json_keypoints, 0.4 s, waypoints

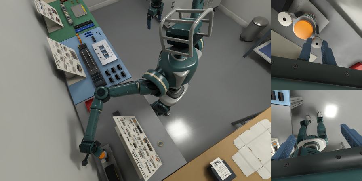R 324 -139 1352, 0 0 -100, 0 -100 0, 110. L 99 733 1029, 0 0 -100, 99 11 0, 24. Base. Camera -155 575 2004, 32 -31 -90, -76 -65 -5
{"right": {"points": [323.5, -139.1, 1471.8, 323.6, -73.9, 1351.9, 323.6, -203.9, 1351.7]}, "left": {"points": [98.7, 733.0, 1148.7, 120.6, 735.4, 1028.7, 76.7, 730.7, 1028.7]}, "base": [0.0, 0.0, 0.000]}

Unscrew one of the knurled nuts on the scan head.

{"right": {"points": [323.6, -138.7, 1471.7, 323.7, -73.6, 1351.8, 323.6, -203.6, 1351.6]}, "left": {"points": [98.9, 732.8, 1147.6, 118.0, 733.7, 1027.6, 79.7, 732.1, 1027.6]}, "base": [0.0, -0.1, 0.000]}
